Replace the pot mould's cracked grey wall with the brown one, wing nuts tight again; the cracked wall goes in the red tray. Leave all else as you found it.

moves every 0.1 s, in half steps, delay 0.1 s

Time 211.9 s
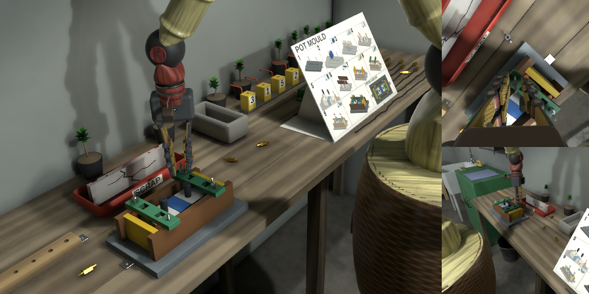C529 R467642494500600500600500504022e533494474

R491464501500454500500
R484480503500418500500
R477494505500398500500
R475498505500396500500
R477500505500396500500
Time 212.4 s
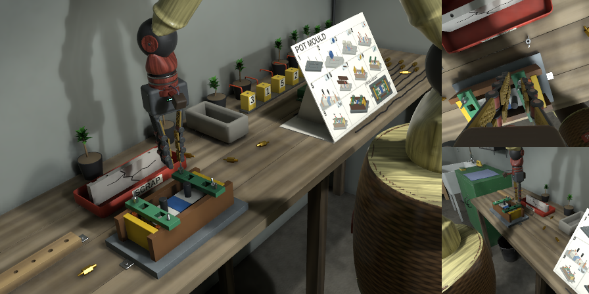C529 R461638495500600500569500572011e533494474

R482504505500402500500
R491516503500434500500
R498526506499470502500
R510520522
R519506540
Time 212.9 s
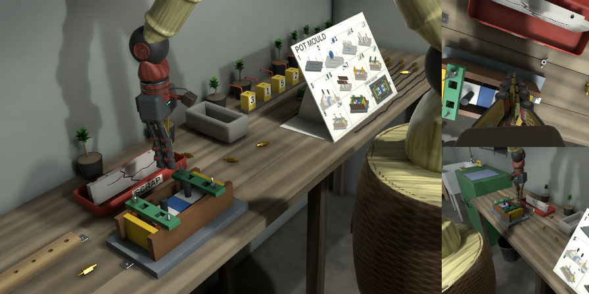C529 R459642497500600500535500594000e529498476

R534496532
R549496511
R557496491
R560496481
R553496473
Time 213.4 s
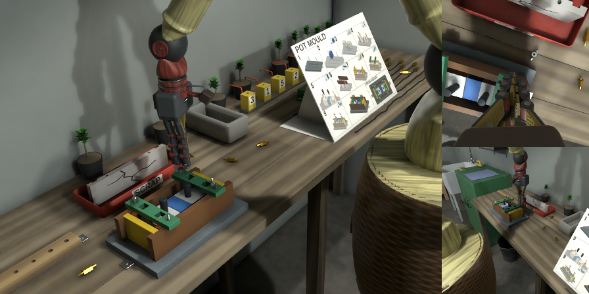C529 R472642498499600500536501593000e535493477

R537496468
R513498460501500498500
R489498455
R467494458
R452490472
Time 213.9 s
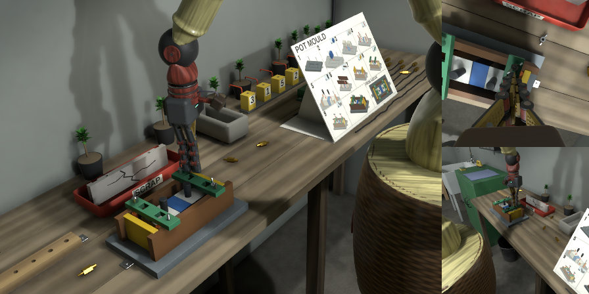C529 R470642489500600500536500593000e536492471

R445494495
R449502515
R460502536
R470498547
R492498552
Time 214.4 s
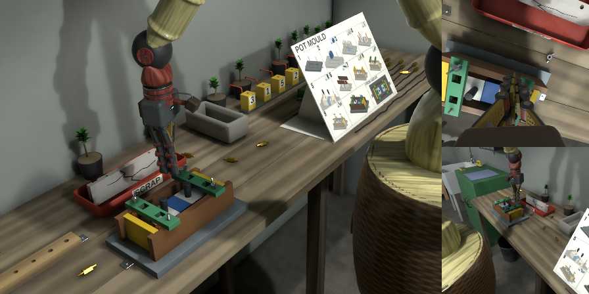C529 R460642494501600500536500593000e529497474

R509496551
R531496535
R547496517
R558498497
R559498485
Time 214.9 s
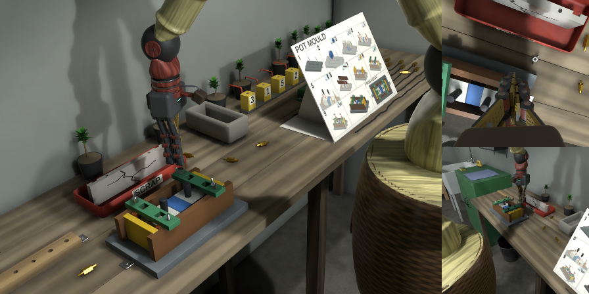C529 R467642501500600500536500593000e534495477

R554496475
R543496470
R521498460
R499498456
R492498466
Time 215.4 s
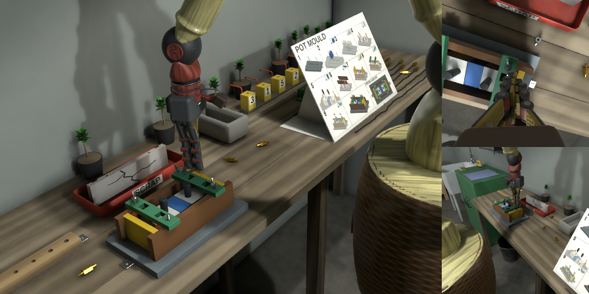C529 R474642491500600500536500593000e537491473

hold
hold
hold
hold
hold
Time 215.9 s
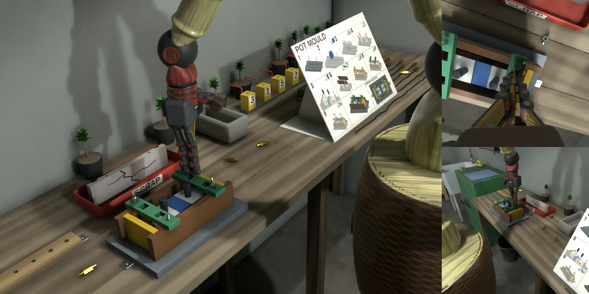C529 R474642490500600500536500593000e537491472

R480492490
R459490483
R444494493
R447502509
R457502529
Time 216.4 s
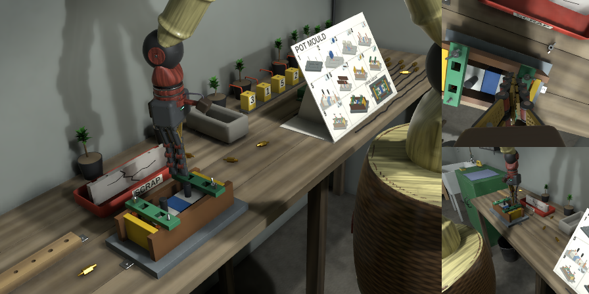C529 R463642489501600500536500593000e532495471

R468498542
R486496552
R505496552
R523496541
R541496523
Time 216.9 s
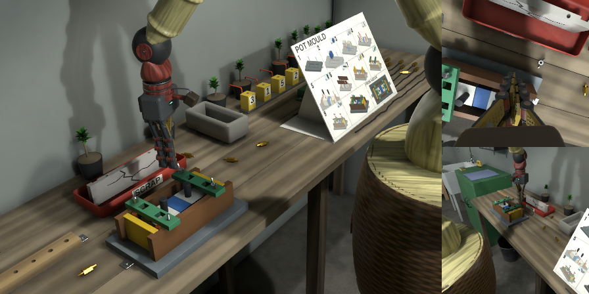C529 R462642501500600500536500593000e530497477

R554496502
R559496487
R560498477
R548498473
R527498462
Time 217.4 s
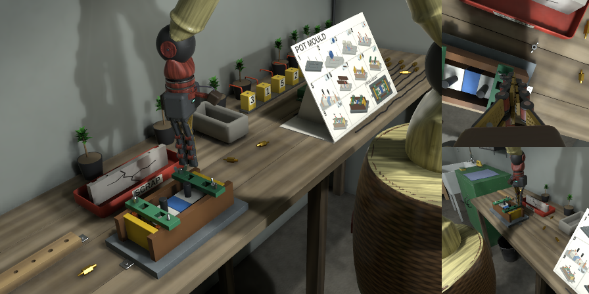C529 R474642497500600500536500593000e537492475

R502498454
R476498457
R458498466
R448496486
R448496505
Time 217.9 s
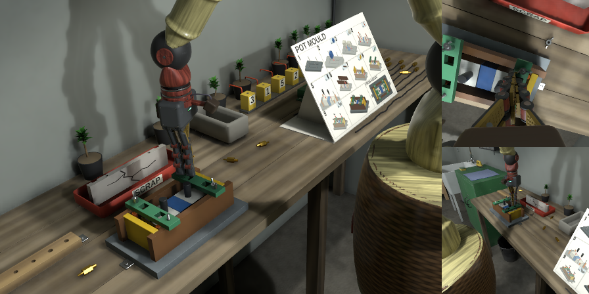C529 R466642488501600500536499593000e534494471

R457498524
R465496539
R481496548
R498496552
R517496545
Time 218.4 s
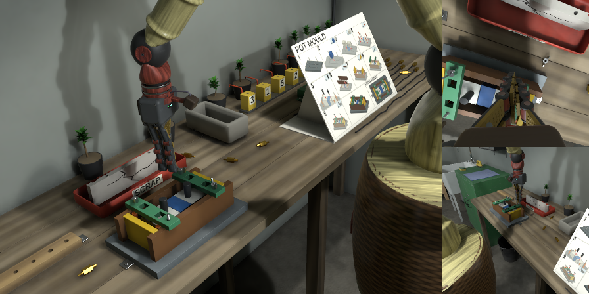C529 R460642497500600500536500593000e530498476

R537496530
R552496508
R557496491
R559498479
R552496474
